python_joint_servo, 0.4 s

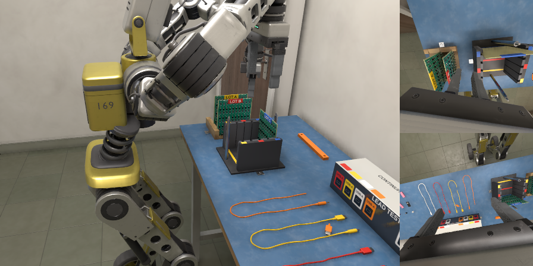R joints 170 60 -128 105 -47 115 -139, 293 -316 405, 0 0 -100, 0 100 0, 110. L joints 130 18 -127 92 -50 71 34, 453 82 210, 0 0 -100, -34 -94 0, 24. Torso joints 369. Base. Camera -39 -977 617, 24 86 -45, 97 -26 2
right.servo_j([2.959, 1.056, -2.227, 1.824, -0.828, 2.011, -2.421])
right.gripper.move(0.110)
left.servo_j([2.272, 0.312, -2.218, 1.600, -0.878, 1.239, 0.593])
left.gripper.move(0.024)
torso.move(0.369)
base.move(0.000, 0.000, 0.000)

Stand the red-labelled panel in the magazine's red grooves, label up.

left.servo_j([2.268, 0.490, -2.204, 1.699, -0.981, 1.286, 0.889])
